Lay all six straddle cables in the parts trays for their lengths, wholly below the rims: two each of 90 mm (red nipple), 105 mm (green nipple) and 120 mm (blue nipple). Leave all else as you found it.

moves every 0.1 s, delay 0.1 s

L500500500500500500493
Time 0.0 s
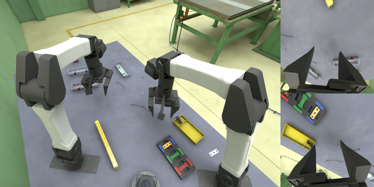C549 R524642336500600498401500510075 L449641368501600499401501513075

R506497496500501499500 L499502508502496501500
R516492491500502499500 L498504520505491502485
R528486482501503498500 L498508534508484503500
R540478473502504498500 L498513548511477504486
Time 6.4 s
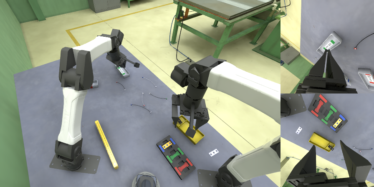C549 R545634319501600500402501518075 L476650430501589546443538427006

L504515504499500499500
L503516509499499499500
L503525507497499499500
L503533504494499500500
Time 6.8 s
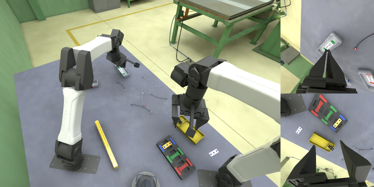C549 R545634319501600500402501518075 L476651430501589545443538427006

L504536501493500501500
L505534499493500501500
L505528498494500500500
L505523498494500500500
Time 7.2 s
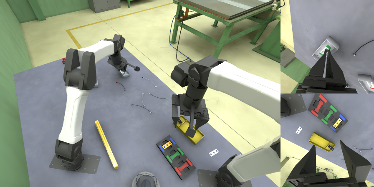C549 R545634319501600500402501518075 L476660430499592540442533425006

L505518499
L506515499496500500510
L505513498497500500506
hold
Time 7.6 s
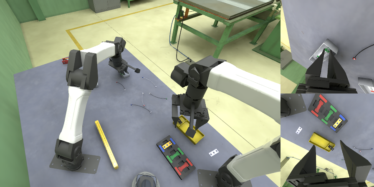C549 R545634319501600500402501518075 L477663430499592538442531424012

L505509498
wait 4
L506486502503500498500
L506466505508501496500
L504454505510502496500
L501446502511503497500
L500439493510506500500
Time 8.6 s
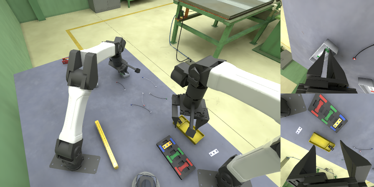C549 R545634319501600500402501518075 L477660430500591541442533425012

L501441482508509505503
L515452469505513508500
L532466457501517510506
L551480447498522512500
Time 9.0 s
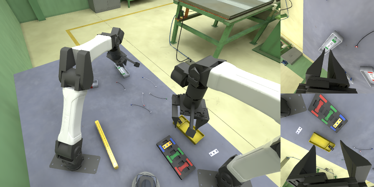C549 R545634319501600500402501518075 L479645427501587549437538433021

L563492442496524513506
L565505441494525513500
L562513444494525513504
L559518456496523512500
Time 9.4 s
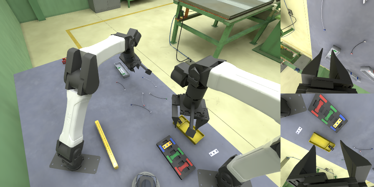C549 R545634319501600500402501518075 L500644412505589545419530449031

L558522469498522510500
L556528484501520507500
L552535495502518505500
L541539501502515504500
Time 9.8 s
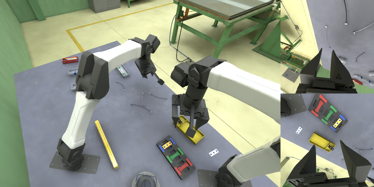C549 R545634319501600500402501518075 L517649404509590543409525466031

L532537507502512502500
L523532511
L516525511502506500500
L511517510
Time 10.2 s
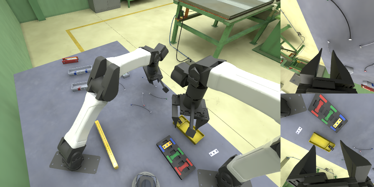C549 R545634319501600500402501518075 L523659404509590542406522474031

hold
hold
hold
L508509506501502499497
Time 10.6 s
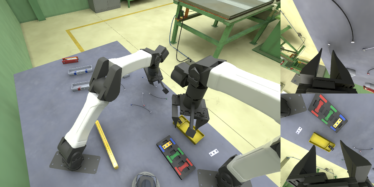C549 R545634319501600500402501518075 L524660404510590542406522475031

L507514506
L505519503499501501500
L501524499496501503500
L500524498496501504500
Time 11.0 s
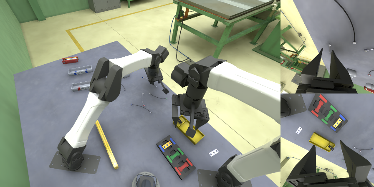C549 R545634319501600500402501518075 L524662405510590542406522475028

L500521498
L499518497496501503500
L499516497
L500515498497501503500
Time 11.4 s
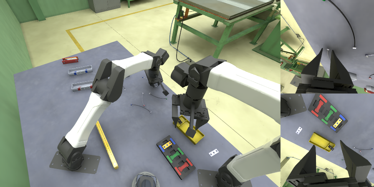C549 R545634319501600500402501518075 L524665405508591540405520475028

L500517497
L500519497496501503500
L500520497497501503486
L500522497
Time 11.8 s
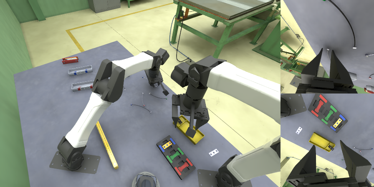C549 R545634319501600500402501518075 L524665405508591540405519475016

L500523497497501502484
hold
L500523497497501502500
hold
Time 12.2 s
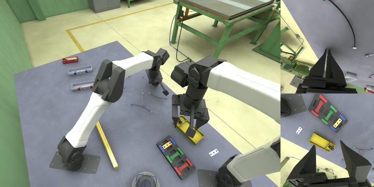C549 R545634319501600500402501518075 L524666405507591540405519475006

hold
hold
hold
hold
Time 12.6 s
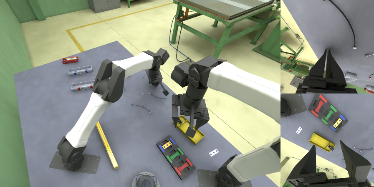C549 R545634319501600500402501518075 L524666405507591540405519475006

hold
hold
hold
hold
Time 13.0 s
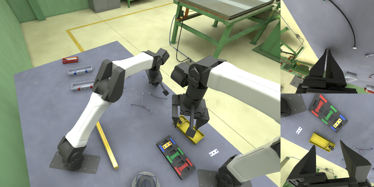C549 R545634319501600500402501518075 L524666405508591540405519475006

hold
hold
hold
hold
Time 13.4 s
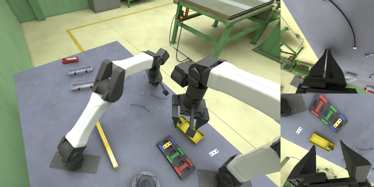C549 R545634319501600500402501518075 L524666405508591540405519475006

hold
L502500500501501499500
L503479502504501496500
L503463505508498494500
L502447508511494492500
L499429511515489490500
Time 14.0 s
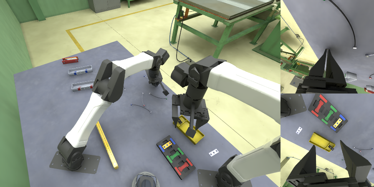C549 R545634319501600500402501518075 L524665405508591540405519474006

L494414517519484487500
L479412522520480486500
L460419525519476487500
L442438528515474490500
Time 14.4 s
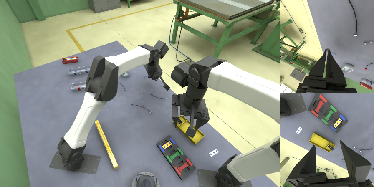C549 R545634319501600500402501518075 L522647407511585552410531468006

L424459532511471493500
L415478534508470496500
L412491531506471498500
L414497528505472499500
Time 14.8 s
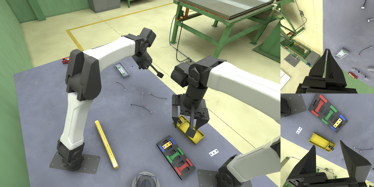C549 R545634319501600500402501518075 L502636414502580560422539451006

L417495527506473498500
L418492528507473498500
L418490529509472499500
L419496530508472500500
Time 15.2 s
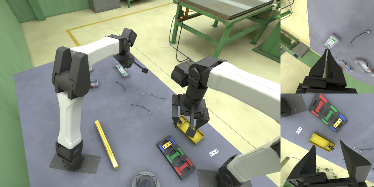C549 R545634319501600500402501518075 L479640421487580558436538433006

L420503530507472501500
L420501532508472501500
L419498535509472501500
L416501533508472502500
